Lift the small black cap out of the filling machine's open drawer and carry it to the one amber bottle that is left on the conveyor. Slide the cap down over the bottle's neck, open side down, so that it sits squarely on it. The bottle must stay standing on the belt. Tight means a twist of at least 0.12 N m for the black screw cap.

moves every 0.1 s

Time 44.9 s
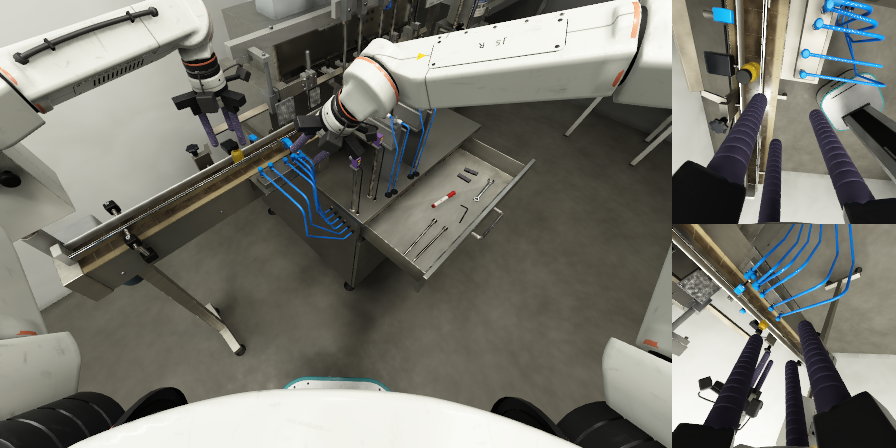C556 R480604373449579534565561455050e596525305 L432612390500600500591500458059e380551305

hold
hold
L501499499
hold
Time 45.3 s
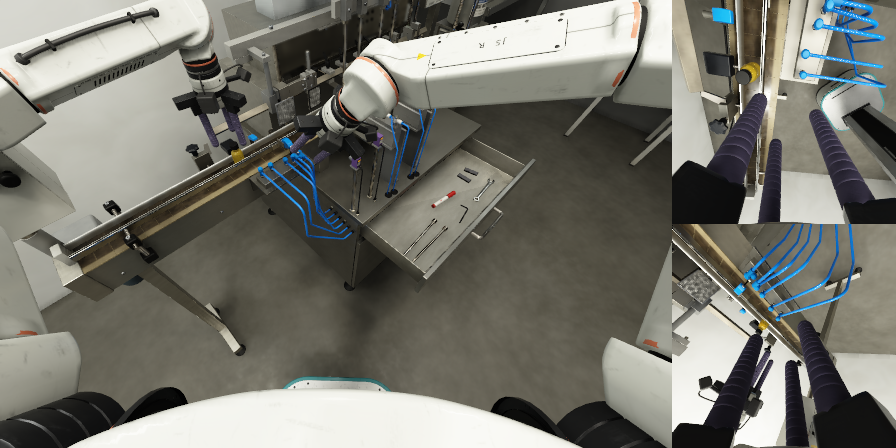C556 R480604373449579534565561455050e596525305 L432612390500600500591500458059e380551305

hold
hold
hold
hold
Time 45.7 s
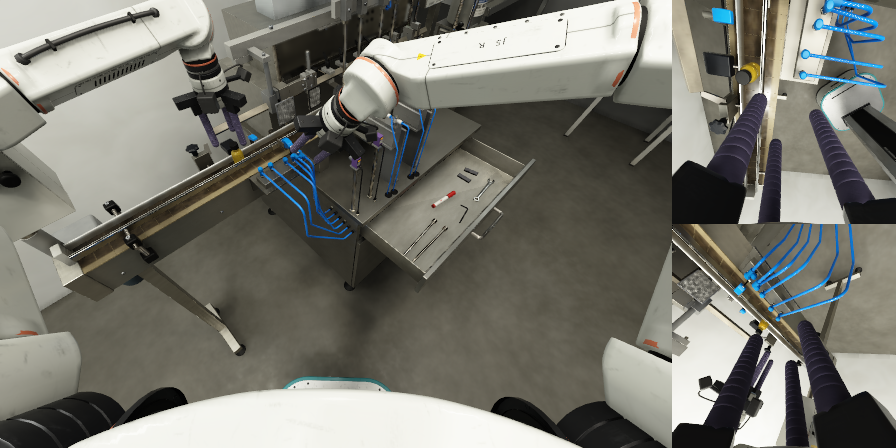C556 R480604373449579534565561455050e596525305 L432612390500600500591500458059e380551306

done
